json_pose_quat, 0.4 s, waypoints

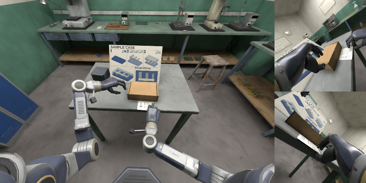R 492 -80 10, 71 -19 -68, 68 -4 73, 19, tips 15 30 124, 24 64 125, 7 64 125, -10 41 66, -21 39 59. L 561 120 127, 28 -50 -82, -41 71 -57, 30, tips 15 -24 124, 24 -69 125, 7 -69 125, -10 -41 66, -21 -39 59. Base. Camera 113 3 594, 69 2 -73, 3 -100 0
{"right": {"position": [0.492, -0.080, 0.010], "rotation": [0.334, 0.687, 0.605, 0.225], "gripper": 0.019, "thumb": [0.015, 0.030, 0.124], "index": [0.024, 0.064, 0.125], "middle": [0.007, 0.064, 0.125], "ring": [-0.010, 0.041, 0.066], "little": [-0.021, 0.039, 0.059]}, "left": {"position": [0.561, 0.120, 0.127], "rotation": [0.076, -0.245, 0.922, -0.291], "gripper": 0.030, "thumb": [0.015, -0.024, 0.124], "index": [0.024, -0.069, 0.125], "middle": [0.007, -0.069, 0.125], "ring": [-0.010, -0.041, 0.066], "little": [-0.021, -0.039, 0.059]}, "base": [0.000, 0.000, 0.000]}

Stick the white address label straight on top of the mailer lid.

{"right": {"position": [0.499, -0.080, 0.018], "rotation": [0.333, 0.688, 0.605, 0.224], "little": [-0.021, 0.040, 0.059]}, "left": {"index": [0.023, -0.070, 0.125], "little": [-0.021, -0.039, 0.060]}}
